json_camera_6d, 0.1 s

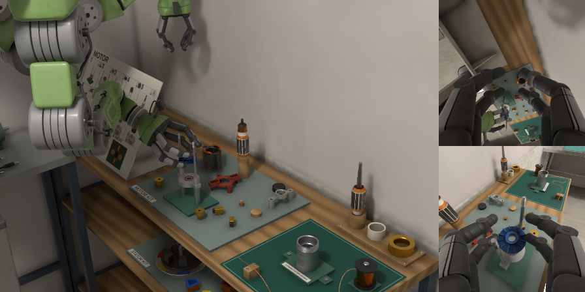R -78 19 1649, 82 57 -10, -40 44 -81, 41, tips 18 -29 146, 18 29 146, -18 29 146, -18 -30 147. L -122 -294 1857, 5 89 46, 98 -13 15, 21, tips 18 19 147, 18 -18 146, -18 -18 147, -18 18 147. Base. Camera 927, -5 -89 -46
{"right": {"position": [-0.078, 0.019, 1.649], "rotation": [0.415, -0.700, -0.581, -0.397, 0.435, -0.808], "gripper": 0.041, "thumb": [0.018, -0.029, 0.146], "index": [0.018, 0.029, 0.146], "middle": [-0.018, 0.029, 0.146], "ring": [-0.018, -0.030, 0.147]}, "left": {"position": [-0.122, -0.294, 1.857], "rotation": [-0.194, -0.446, 0.874, 0.980, -0.130, 0.151], "gripper": 0.021, "thumb": [0.018, 0.019, 0.147], "index": [0.018, -0.018, 0.146], "middle": [-0.018, -0.018, 0.147], "ring": [-0.018, 0.018, 0.147]}, "base": [0.000, 0.000, 0.000]}

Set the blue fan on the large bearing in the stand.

{"right": {"position": [-0.077, 0.048, 1.665], "rotation": [0.420, -0.696, -0.582, -0.393, 0.438, -0.808], "gripper": 0.042, "thumb": [0.018, -0.029, 0.147], "index": [0.018, 0.029, 0.146], "middle": [-0.018, 0.022, 0.145], "ring": [-0.018, -0.021, 0.145]}, "left": {"position": [-0.122, -0.294, 1.856], "rotation": [-0.194, -0.446, 0.874, 0.980, -0.129, 0.152], "gripper": 0.021, "thumb": [0.018, 0.019, 0.147], "index": [0.018, -0.019, 0.147], "middle": [-0.018, -0.019, 0.146], "ring": [-0.018, 0.019, 0.147]}, "base": [0.000, 0.000, 0.000]}
